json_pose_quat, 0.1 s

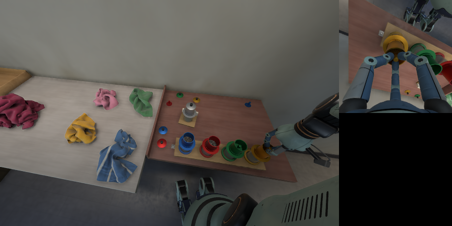R 177 -239 955, -1 0 -100, 34 94 0, 10, tips 0 -13 147, 13 7 147, -11 6 147. Base. Camera 51 203 1426, 60 -6 -80, -10 -100 0
{"arm": {"position": [0.177, -0.239, 0.955], "rotation": [0.003, -0.175, -0.985, 0.000], "gripper": 0.010, "thumb": [0.000, -0.013, 0.147], "index": [0.013, 0.007, 0.147], "middle": [-0.011, 0.006, 0.147]}, "base": [0.000, 0.000, 0.000]}

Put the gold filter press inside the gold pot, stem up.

{"arm": {"position": [0.177, -0.239, 0.961], "gripper": 0.018, "thumb": [0.000, -0.016, 0.147], "index": [0.015, 0.009, 0.146], "middle": [-0.015, 0.008, 0.147]}}
